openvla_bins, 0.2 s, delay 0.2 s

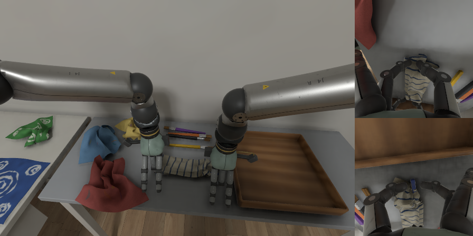R 140 195 598, 0 76 65, -13 65 -75, 24, tips 0 -22 129, 23 103 129, 0 20 130, -23 101 130. L -66 169 615, 12 83 54, 12 -55 83, 7, tips 0 14 145, 23 -102 129, 0 -11 147, -23 -102 130. Base. Camera 552, 0 -76 -66

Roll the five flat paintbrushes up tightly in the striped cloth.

128 128 128 128 128 128 49 128 128 128 128 128 128 128 128 128 128 128 128 128 128 128 128 128 128 19 128 128 128 128 128 128 128 128 128 128 128 128 128 128 128
